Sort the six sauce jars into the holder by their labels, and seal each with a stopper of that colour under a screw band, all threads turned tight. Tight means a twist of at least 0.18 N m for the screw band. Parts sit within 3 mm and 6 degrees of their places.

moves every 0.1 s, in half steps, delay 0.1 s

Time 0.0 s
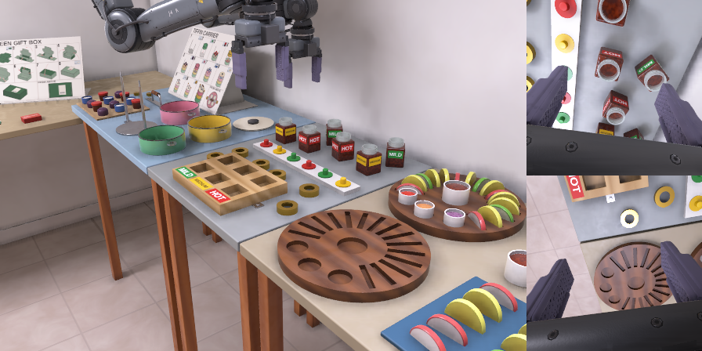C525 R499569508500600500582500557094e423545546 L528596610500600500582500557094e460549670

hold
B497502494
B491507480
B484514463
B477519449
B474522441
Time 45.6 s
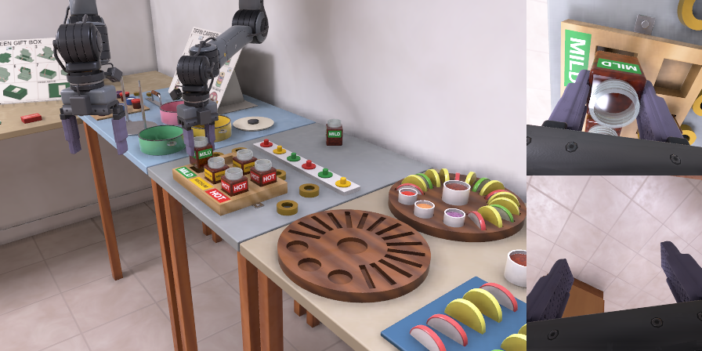C525 R415596483502600495598498483094e388551572 L456628555500600500582500557050e489558637

L498528499
L500520500
L503510500
hold
hold
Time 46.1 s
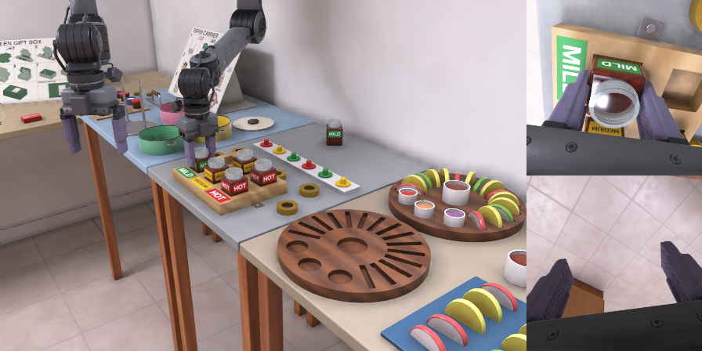C525 R415596483502600495598498483094e388551572 L456634555500600500582500557050e488557636

L500502500500502500518
hold
L500502500500500500500
hold
hold
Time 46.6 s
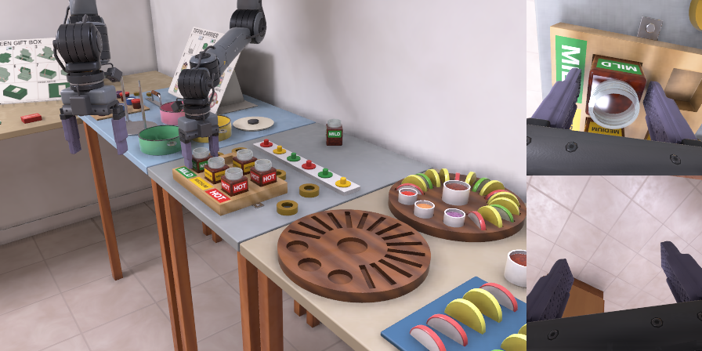C525 R415596483502600495598498483094e388551572 L456634555500600500583500556068e488557636

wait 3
Le492498501
Le483498503
L499492502
L500468500
L504442501500498500500
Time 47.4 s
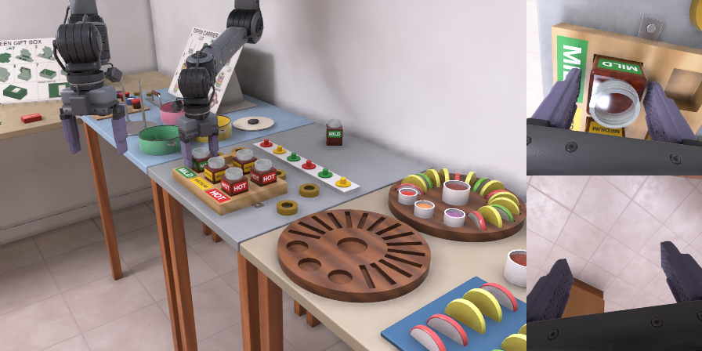C525 R415596483502600495598498483094e388551572 L456633555500600500583500556068e487557637

L508420503500494500500
L519412514500488500500
L544428527500482500500
L568454542501478498500
L584482551501478498500
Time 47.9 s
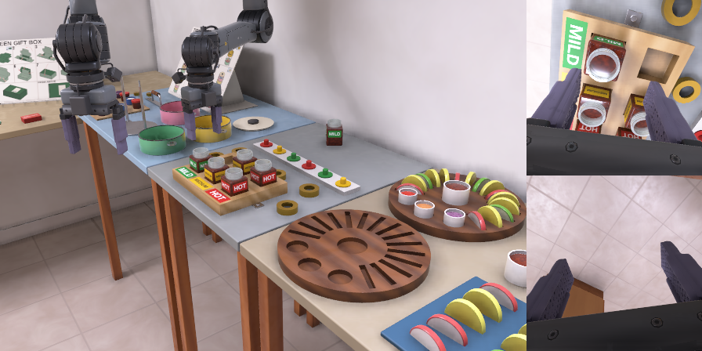C525 R415596483502600495598497483094e388551572 L463613559500600499576501565068e498558644

L590502553500478500500
L590512556502476501500
L592514554501476498500
L592514554501478498500
L592514554501478498500
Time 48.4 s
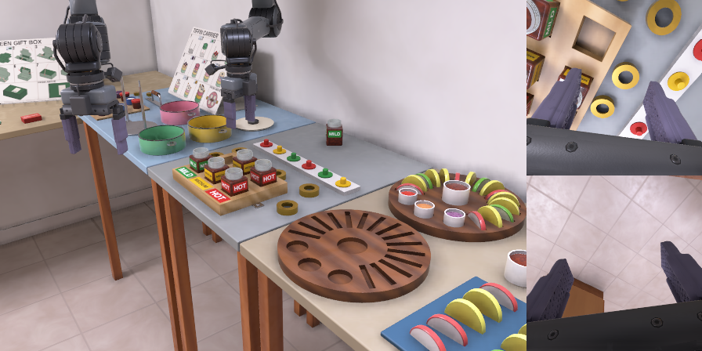C525 R415596483502600495598497483094e388551572 L488613574500600500560500580068e501556664

L590514553500476500500
L590514553500476500500
L592514554498478499500
L592514554500478497500
L590514553501476498500
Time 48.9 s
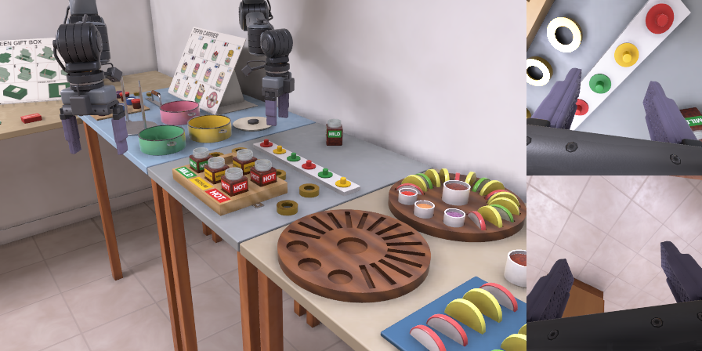C525 R415596483502600495598497483094e388551572 L514617590499600499541501591068e487553675

L590514553501476498500
L590514553500478500500
L591514551500478500500
L591514551501478498500
L585512550501478498500
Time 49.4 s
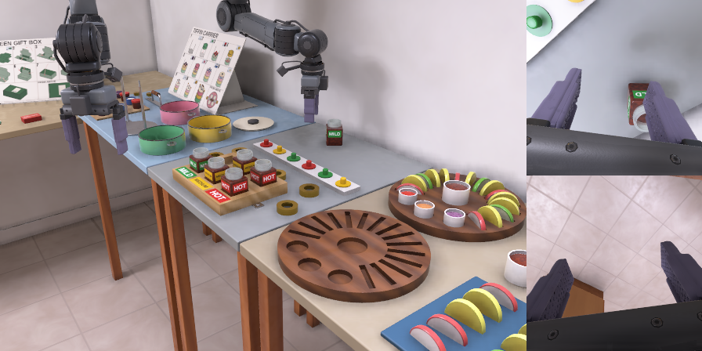C525 R415596483502600495598497483094e388551572 L539621605499600500519500598068e475554664

L568512539500482500500
L548508525500488500500
L525504510
L508502503501498498500
hold
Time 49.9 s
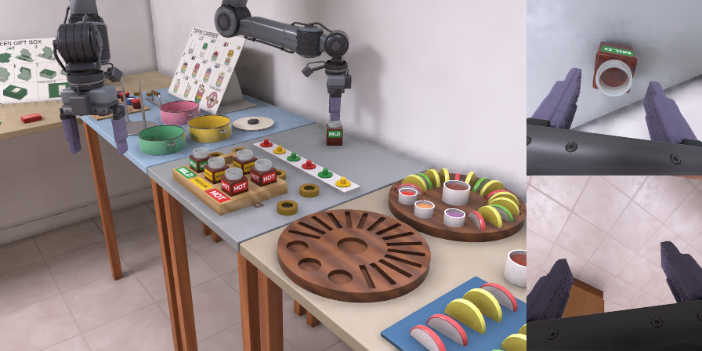C525 R415596483502600495598497483094e388551572 L553623614500600500507500600068e476555657

hold
hold
hold
R500506500e499506502 L501506498e500508493
R500522500e499522502 L501520498e500522493
R500538500e499536502 L498536499e499536494
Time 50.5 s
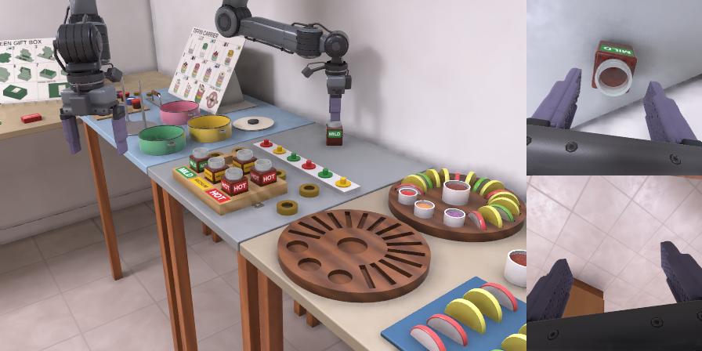C525 R415597483502600495598498483094e388553572 L553624613500600500507500600068e476557657

R500546500e502542501 L499546502500500500500e498540496
R500546500e502542501 L500546500e498540496
R500538500e497540500 L500538500e500540500
R500522500e497534498 L500522500e503534507
hold
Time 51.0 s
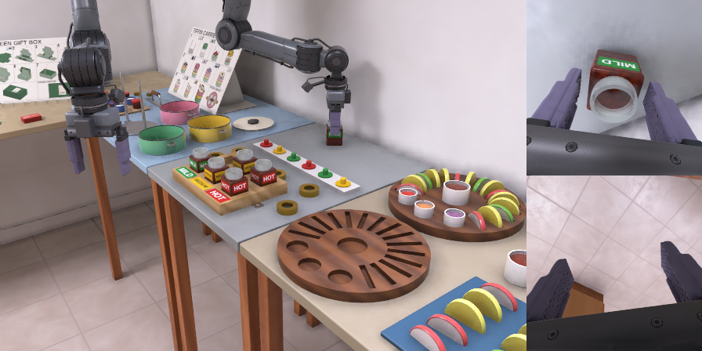C525 R415609483502600495598498482094e388564572 L553636613500600500507500600068e476568657

L500500500
hold
hold
hold
L500500500500500500470
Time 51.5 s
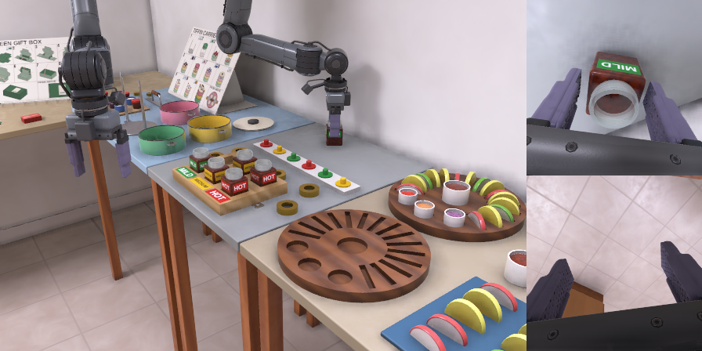C525 R415609483502600495598498483094e388564572 L553636614500600500507500600068e476568657

hold
hold
hold
hold
hold
L500490500500500500490
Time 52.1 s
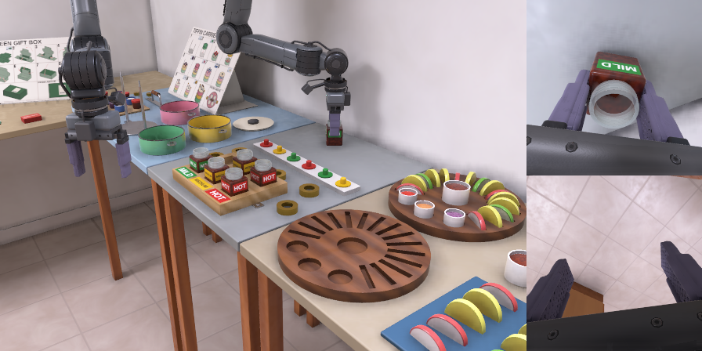C525 R415609483502600495598498483094e388564572 L553636613500600500507500600050e476568657

L500468500500500500490
L495452496500502500500
L484452488500506500500
L460464476500512500500
L435476460500522500500
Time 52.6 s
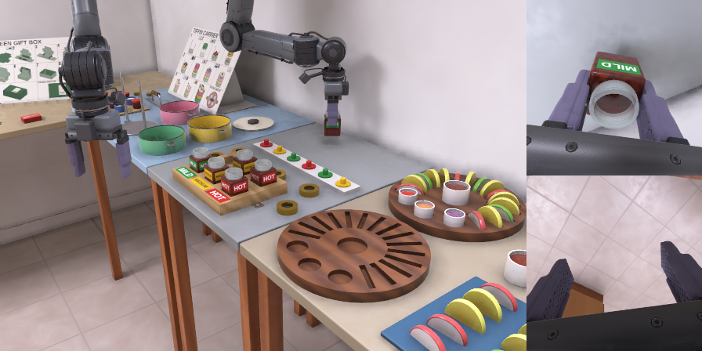C525 R415609483502600495598497483094e388564572 L548626611500600500512500599050e479567666

L415486450500528500500
L410490447499528502500
L408492446499530502500
L410492444499530502500
L408494446499530502500
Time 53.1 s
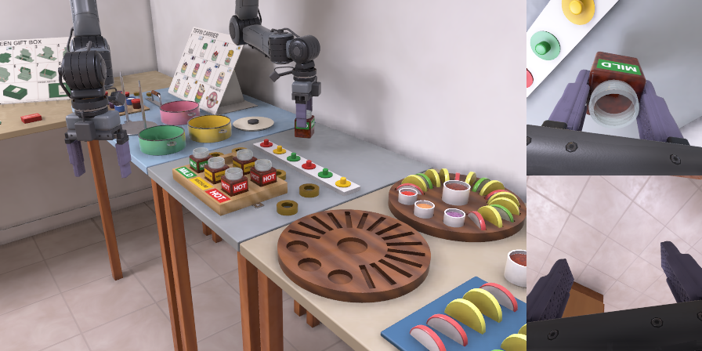C525 R415609483502600495598498483094e388564572 L523623596500600500539500592050e488565677

L410494444499530502500
L410492444500530500500
L410492444500530500500
L410492444499530502500
L408492443499530502500
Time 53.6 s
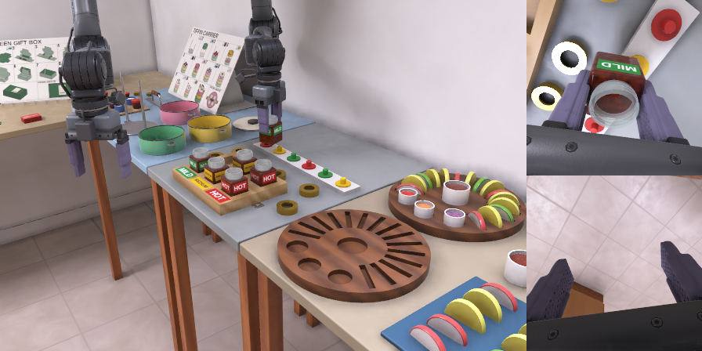C525 R415609483502600495598498483094e388564572 L498622582500600500563500577050e502567671

L411494443500530500500
L411496443500530500500
L419502448499526502500
L439512461499520502500
L463514476497514500500
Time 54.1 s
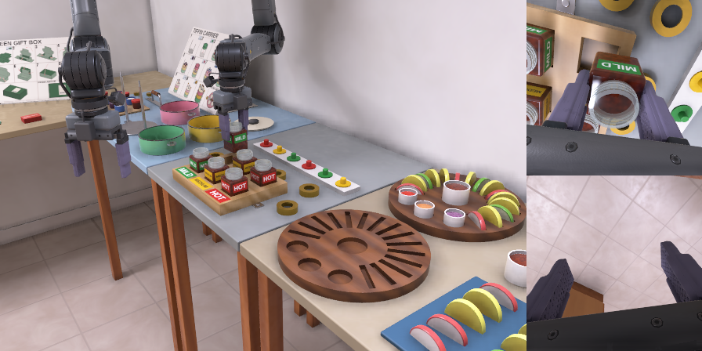C525 R415609483502600495598498483094e388564572 L476623569500600501581499559050e501571654

L485506489
L498500496
L501498498
hold
L500506500
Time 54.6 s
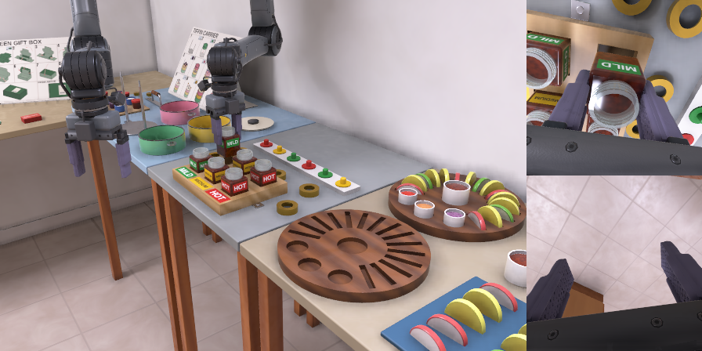C525 R415609483502600495598498483094e388564572 L474624567500600500582500557050e501571653

L500522500
L500534500
L500536500
L500532500
L500524500
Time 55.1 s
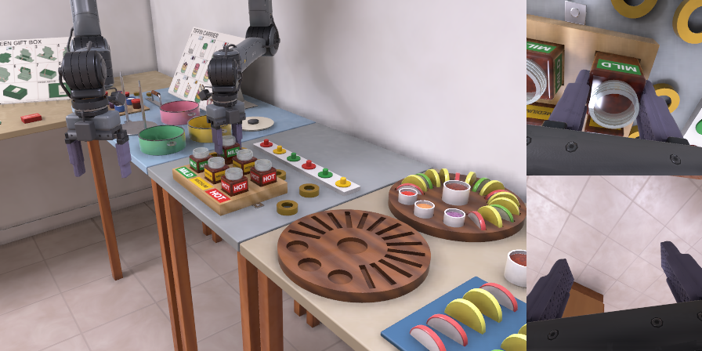C525 R415609483502600495598498483094e388564572 L474632567500600500582500557050e498571654

L500516500
hold
hold
L500502500500500500500
hold
